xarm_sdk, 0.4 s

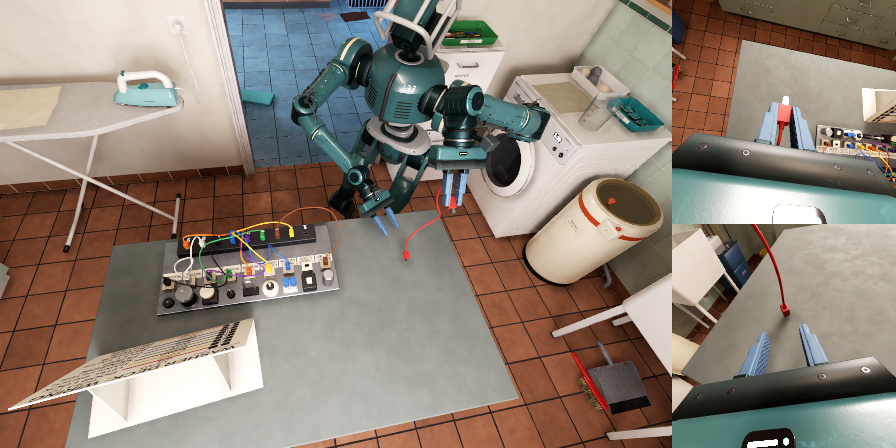R 461 251 75, 22 84 -50, 96 -27 -3, 42. L 548 386 417, 44 39 -81, 67 -74 1, 17. Base. Camera 1093 413 968, -49 -29 -82, -59 81 6
right.set_servo_cartesian([460.7, 250.8, 75.2, -176.2, -60.0, 70.9])
right.set_gripper_position(324)
left.set_servo_cartesian([548.2, 386.0, 417.0, 179.4, -36.2, 42.6])
left.set_gripper_position(131)
base.move(0.0, 0.0, 0.0)

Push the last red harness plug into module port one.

right.set_servo_cartesian([467.7, 264.8, 73.4, -178.2, -60.1, 74.2])
left.set_servo_cartesian([545.7, 406.4, 415.3, 179.8, -35.2, 42.2])
left.set_gripper_position(0)
